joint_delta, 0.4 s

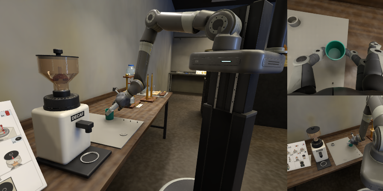R joints 78 72 11 106 -9 -44 88, 365 -551 57, 49 -51 -71, -71 -71 1, 52, tips 0 -39 176, 30 109 170, 0 36 178, -30 111 168. Torso joints 914. Base. Camera 712 381 388, -54 -81 -21, -84 55 3

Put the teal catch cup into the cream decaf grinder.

R495485502522516490496485t500512497i500499500m500482496r500487508 B500500500
